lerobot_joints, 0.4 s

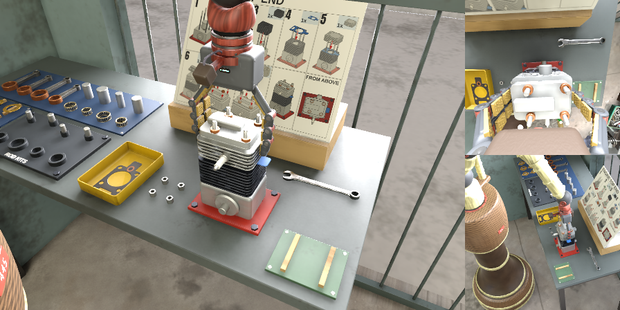R joints -18 28 39 86 0 27 -27, 565 170 161, 0 0 -100, 71 -71 0, 111. Torso joints 408. Camera 403 -329 542, 24 75 -62, 95 -31 -1
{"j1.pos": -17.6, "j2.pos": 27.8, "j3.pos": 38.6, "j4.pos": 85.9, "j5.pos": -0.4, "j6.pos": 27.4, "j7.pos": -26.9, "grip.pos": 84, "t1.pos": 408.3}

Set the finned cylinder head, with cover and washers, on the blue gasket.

{"j1.pos": -17.7, "j2.pos": 27.8, "j3.pos": 38.6, "j4.pos": 85.9, "j5.pos": -0.5, "j6.pos": 27.5, "j7.pos": -26.7, "grip.pos": 96, "t1.pos": 408.4}
